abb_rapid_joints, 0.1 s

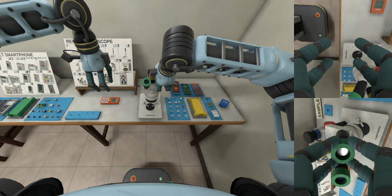R joints 102 34 -80 119 -105 95 79, 457 -61 1087, 52 2 -85, -85 -9 -52, 8, tips 19 -11 129, 19 13 129, -19 12 129, -19 -14 129. L joints 129 45 -107 106 -61 94 59, 419 169 1107, 0 0 -100, 100 2 0, 34, tips 19 25 131, 19 -25 131, -19 -25 131, -19 25 131. Torso joints 674. Base. Head 0 50. Camera 124 0 1371, 65 0 -76, 0 -100 0
T_ROB_R: MoveAbsJ [102.1,33.5,-80.5,119.4,-104.6,95.3,78.6], vmax, fine, tool0;
T_ROB_R: g_MoveTo 8.0;
T_ROB_R: Set_thumb [19.3,-10.9,129.1];
T_ROB_R: Set_index [18.6,13.2,129.0];
T_ROB_R: Set_middle [-18.6,12.1,128.7];
T_ROB_R: Set_ring [-18.6,-14.1,129.4];
T_ROB_L: MoveAbsJ [128.9,45.1,-106.6,105.8,-61.0,94.5,59.0], vmax, fine, tool0;
T_ROB_L: g_MoveTo 33.8;
T_ROB_L: Set_thumb [18.7,24.8,131.3];
T_ROB_L: Set_index [18.6,-25.2,130.9];
T_ROB_L: Set_middle [-18.6,-24.9,131.1];
T_ROB_L: Set_ring [-18.6,25.1,131.2];
Set_torso [674.5];
Set_base [0.0,0.0,0.0];
Set_head [-0.1,49.9];

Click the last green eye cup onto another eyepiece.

T_ROB_R: MoveAbsJ [101.2,33.6,-81.4,118.7,-105.5,94.2,78.0], vmax, fine, tool0;
T_ROB_R: g_MoveTo 0.0;
T_ROB_R: Set_thumb [18.2,1.1,123.9];
T_ROB_R: Set_index [18.6,-4.6,121.3];
T_ROB_R: Set_middle [-18.6,-5.1,121.3];
T_ROB_R: Set_ring [-18.6,5.2,120.6];
T_ROB_L: MoveAbsJ [128.7,44.8,-106.6,105.0,-61.0,94.6,58.6], vmax, fine, tool0;
T_ROB_L: g_MoveTo 33.3;
T_ROB_L: Set_thumb [18.7,24.6,131.2];
T_ROB_L: Set_index [18.6,-25.2,131.1];
T_ROB_L: Set_middle [-18.6,-25.0,131.1];
T_ROB_L: Set_ring [-18.6,25.0,131.2];
Set_torso [673.5];
Set_base [0.1,0.0,0.0];
Set_head [-0.2,49.9];
